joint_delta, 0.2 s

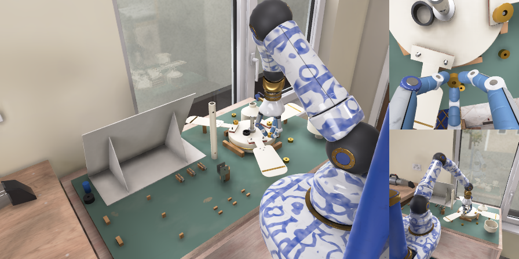R joints -6 42 -43 109 40 44 73, 453 -198 118, 0 -1 -100, -67 -74 1, 16, tips 0 -16 145, 14 8 145, -14 8 145. Torso joints 570. Base. Camera -174 554 733, 72 -47 -52, -58 -81 -8

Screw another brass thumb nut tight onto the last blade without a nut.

R464502508466478521512485t500507497i490495495m510494494 B500500500
